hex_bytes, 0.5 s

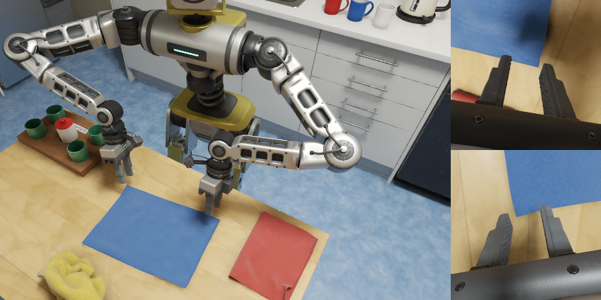R -300 831 680, 10 94 -32, -28 -28 -92, 33. L -28 829 565, -12 96 -25, 47 28 83, 33. Base. Camera 1691, 1 72 69, 100 -1 0

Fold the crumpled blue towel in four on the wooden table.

80286864A97C75A6A3B377D17B06586C48289C5B35800800800
